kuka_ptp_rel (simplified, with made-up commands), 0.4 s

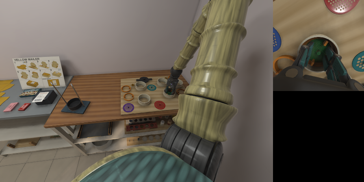R joints 159 42 -49 114 -20 -22 38, 375 -738 41, 0 0 -100, 98 18 0, 40. Torso joints 673. Base. Head -44 43. Camera 110 -59 677, 53 -51 -68, -69 -72 0

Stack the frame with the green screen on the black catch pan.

PTP_REL {A1 0.32, A2 -0.36, A3 -0.14, A4 0.30, A5 0.11, A6 -0.14, A7 -0.03}
